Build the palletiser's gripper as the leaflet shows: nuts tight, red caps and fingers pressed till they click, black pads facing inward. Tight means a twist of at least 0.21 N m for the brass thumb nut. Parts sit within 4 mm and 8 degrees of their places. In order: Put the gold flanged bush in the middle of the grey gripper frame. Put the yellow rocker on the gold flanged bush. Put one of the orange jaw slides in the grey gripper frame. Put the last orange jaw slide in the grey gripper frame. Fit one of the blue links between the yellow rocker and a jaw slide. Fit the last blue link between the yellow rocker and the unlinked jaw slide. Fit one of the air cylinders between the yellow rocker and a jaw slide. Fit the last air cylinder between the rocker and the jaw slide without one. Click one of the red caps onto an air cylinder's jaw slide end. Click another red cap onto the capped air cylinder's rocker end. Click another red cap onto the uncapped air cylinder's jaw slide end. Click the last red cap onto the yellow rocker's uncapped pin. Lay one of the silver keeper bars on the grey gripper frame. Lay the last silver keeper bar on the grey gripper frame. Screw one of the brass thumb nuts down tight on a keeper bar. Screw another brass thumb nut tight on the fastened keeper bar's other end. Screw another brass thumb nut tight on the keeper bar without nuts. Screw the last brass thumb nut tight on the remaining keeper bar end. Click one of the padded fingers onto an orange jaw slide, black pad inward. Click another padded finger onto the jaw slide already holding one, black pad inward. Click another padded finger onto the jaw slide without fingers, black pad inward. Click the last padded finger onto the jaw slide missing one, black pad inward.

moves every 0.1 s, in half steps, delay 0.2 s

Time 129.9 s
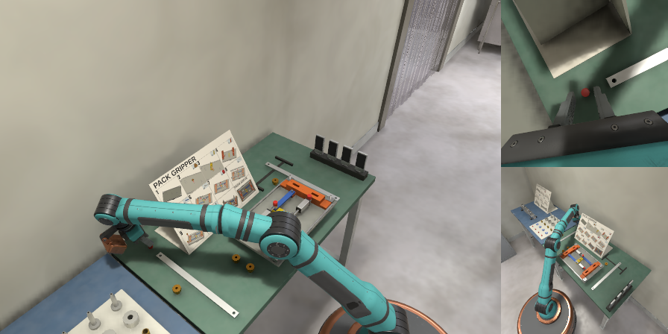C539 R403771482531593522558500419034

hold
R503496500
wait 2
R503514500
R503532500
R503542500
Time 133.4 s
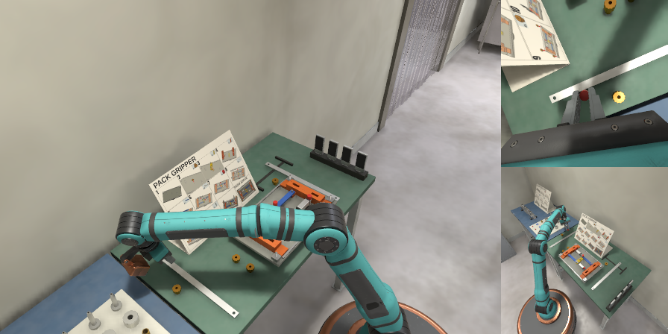C539 R434760450529593524564500423016

R625492444498492499500
R629488475499492499500
R631484514
R625482548499494501500
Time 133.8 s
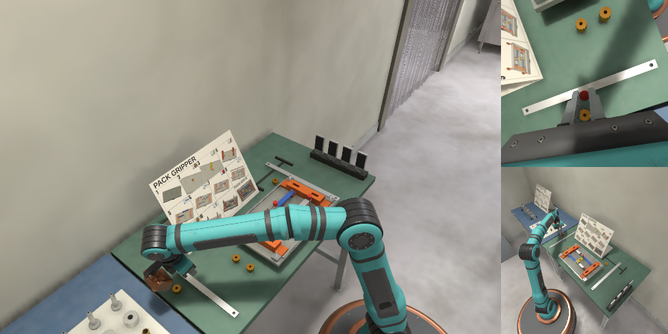C539 R454759440528593526568500427016

R618482571
R613480581500494500500
R610480585
R609480589501494499500
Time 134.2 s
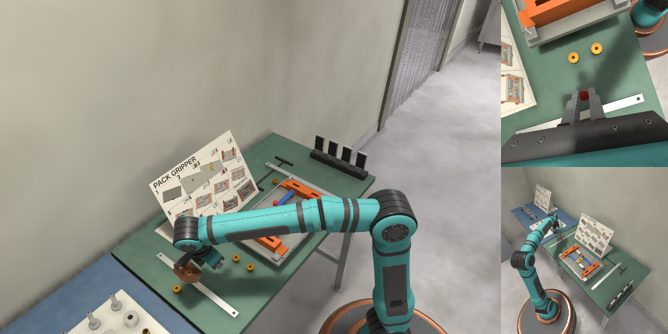C539 R474757449526593526570500429016

R610480588
R609480589500494500500
R609478590
R610478589500494500500
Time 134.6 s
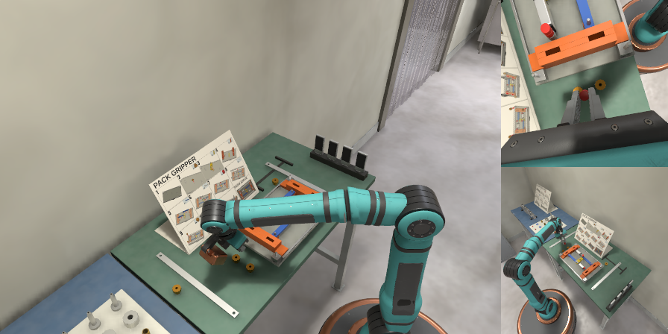C539 R492754464526593527572500431016

R610478589
R610480589501494499500
R609480590
R607482589503494500500
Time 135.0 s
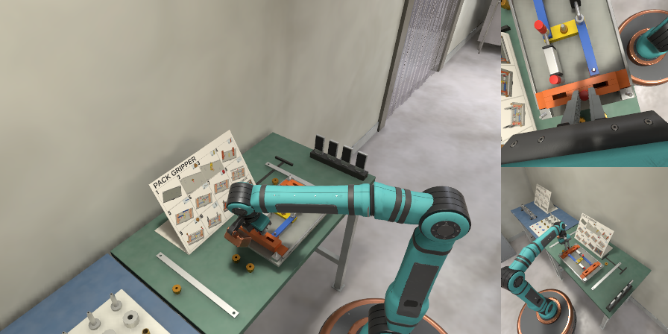C539 R510751479525593527574499433016

R609484588
R601490582502494499500
R586502569
R560508549502496499500
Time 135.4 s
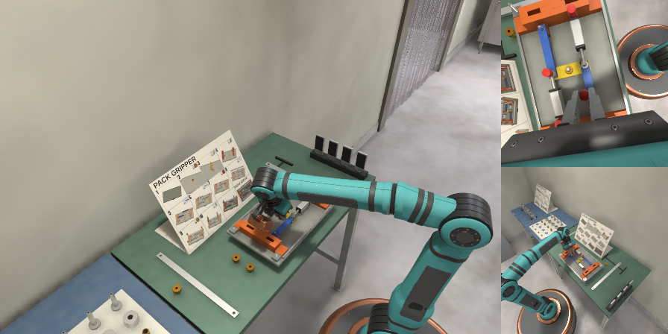C539 R528749493524593528576500435016

R533508527
R515504511
hold
hold
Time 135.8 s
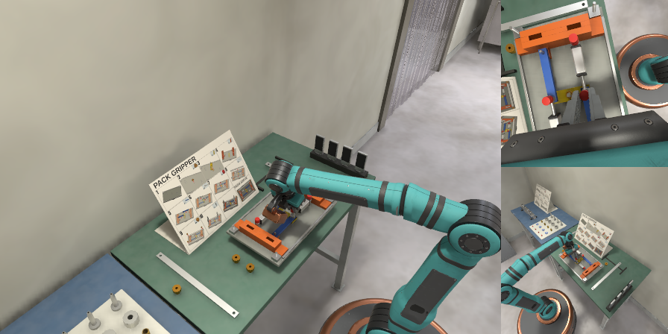C539 R536750500524593529577500437016

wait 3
R499498498
R499500498
R500500497
hold
hold
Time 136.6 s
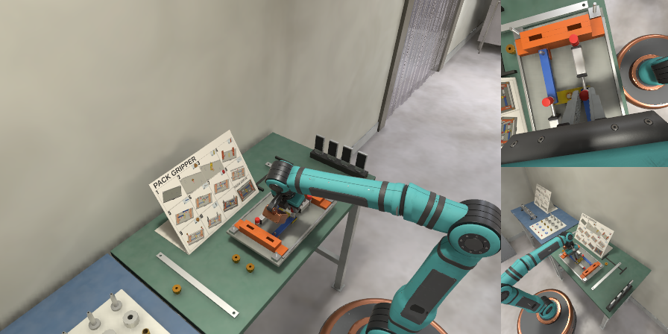C539 R535751500524593529577500437016

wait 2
R500500500
R500504500
R500510500
R502516499
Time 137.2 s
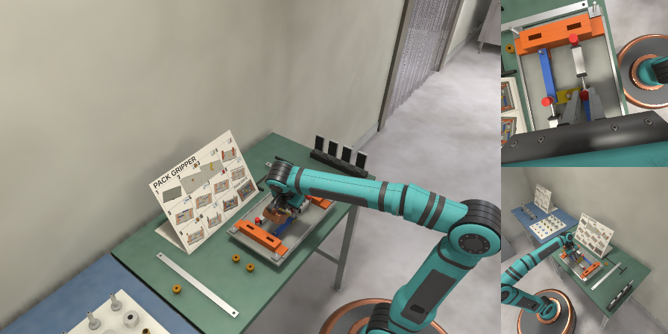C539 R535751500524593529577500437016

R502520499
R502522499
R502520499
R502518499
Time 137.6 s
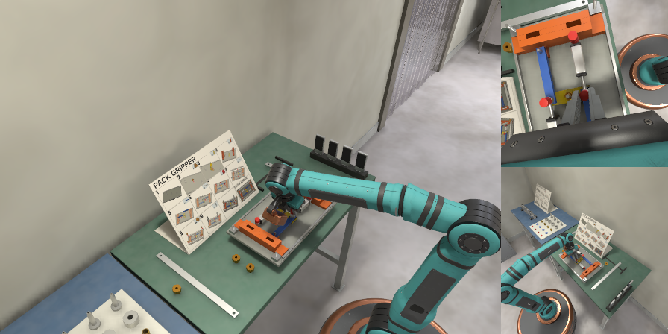C539 R535754500524593529577500437016

R502514499
R500510500
R500500500
R500490500
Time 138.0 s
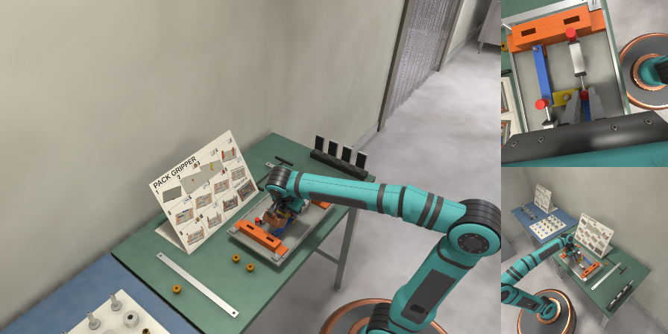C539 R536756500524592529577500436016

R500488500
hold
hold
hold
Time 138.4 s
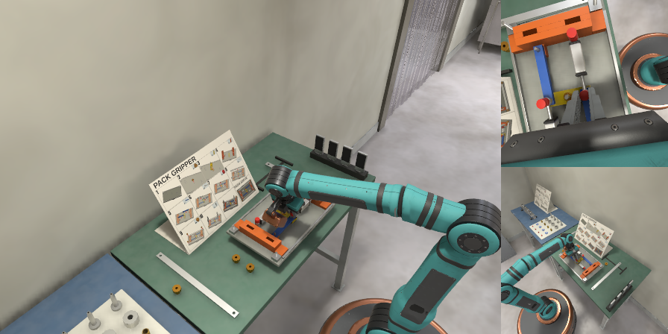C539 R535755500524593529577500436016

R502494499501500502512
hold
hold
hold
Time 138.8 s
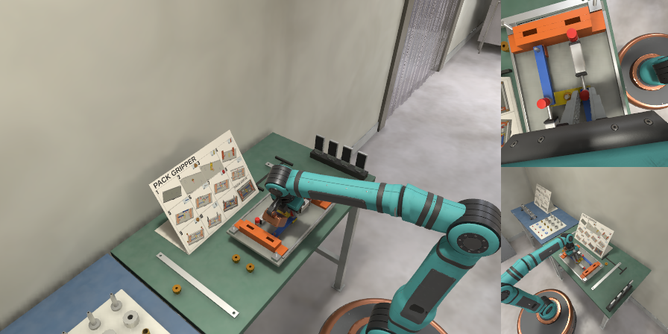C539 R535754500524593529577500436028

R503494500
R501474504498506501500
R501452514497514503500
R503446547494534505500
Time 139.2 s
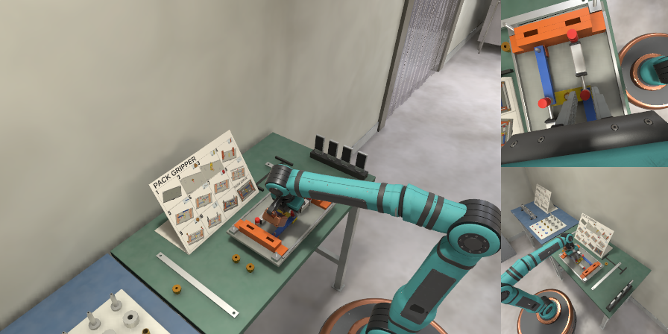C539 R536753500524593529577500436028

R506454583492552509503
R506472613490566512500
R506484626491572513500
R505496630492572514500
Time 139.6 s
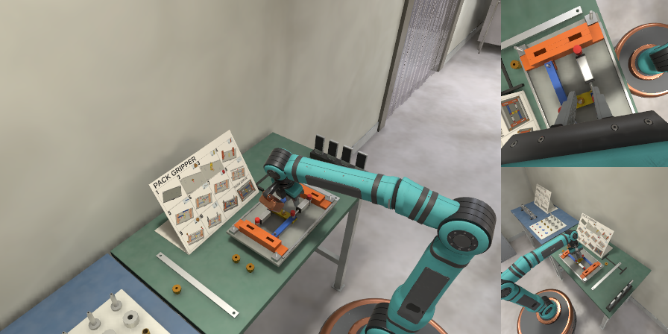C539 R536746511525595518558500419031

R504502629496572516500
R504504631497570516500
R504504633499570516504
R503506635501570516500
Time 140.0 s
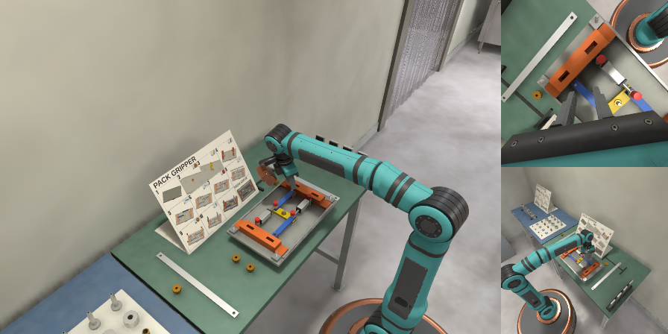C539 R536746533521598504520499402031

R502508635502570516500
R500508634504570516500
R500508635506570515500
R500512635507568515500
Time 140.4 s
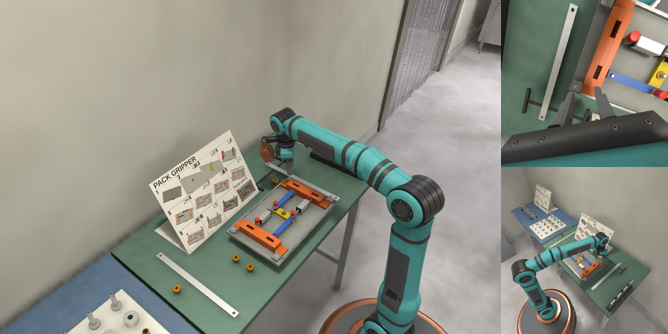C539 R536747556512599497479499402035

R500520630509566514503
R501530607509554511500
R501538580508542509500
R500530543506524506500
